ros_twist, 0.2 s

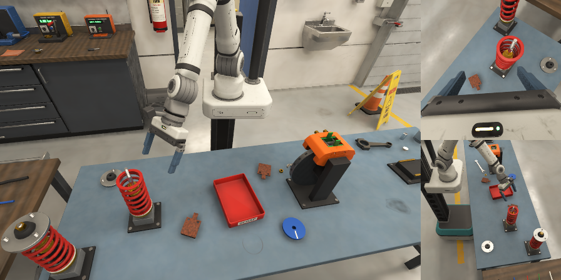R 582 -255 1057, 43 -36 -83, -64 -77 1, 110. Base. Camera 1017 -105 1528, -74 1 -67, 1 100 1

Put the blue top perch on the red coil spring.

twist: {linear: {x: 0.004, y: 0.192, z: -0.023}, angular: {x: -0.02, y: 0.02, z: 0.76}}
gripper: {position: 0.110}
cmd_vel: {linear: {x: 0.000, y: 0.000}, angular: {z: 0.00}}
